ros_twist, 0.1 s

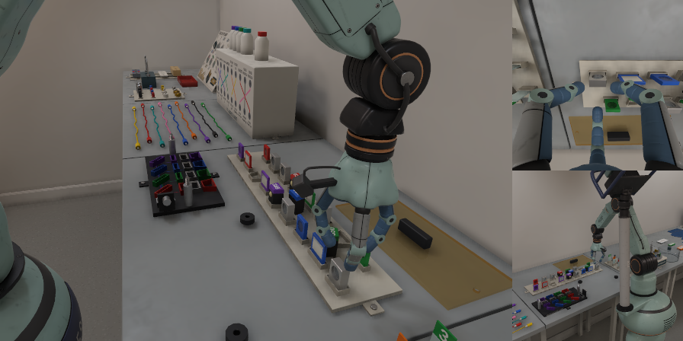R 461 -75 80, -1 0 -100, 51 86 0, 45, tips 0 -31 146, 27 15 146, -27 15 146. Base. Camera 185 -399 393, 32 84 -43, 94 -35 3

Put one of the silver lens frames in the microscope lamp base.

twist: {linear: {x: -0.010, y: -0.002, z: -0.081}, angular: {x: 0.00, y: 0.00, z: 0.00}}
gripper: {position: 0.041}
thumb: {thumb_x: 0.000, thumb_y: 0.042, thumb_z: 0.003}
index: {index_x: -0.044, index_y: -0.021, index_z: -0.001}
middle: {middle_x: 0.044, middle_y: -0.021, middle_z: -0.001}
cmd_vel: {linear: {x: 0.000, y: 0.000}, angular: {z: 0.00}}
